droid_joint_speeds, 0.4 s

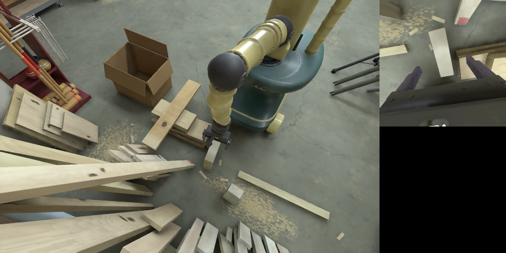R joints 6 72 0 126 2 -18 -17, 384 -31 212, 1 0 -100, 16 -99 1, 110. Torso joints 248. Camera 812 80 1112, -43 -26 -87, -53 85 0

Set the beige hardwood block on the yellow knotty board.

[-0.02, 0.10, 0.00, -0.08, 0.01, -0.02, 0.01, 0.00, 0.000]
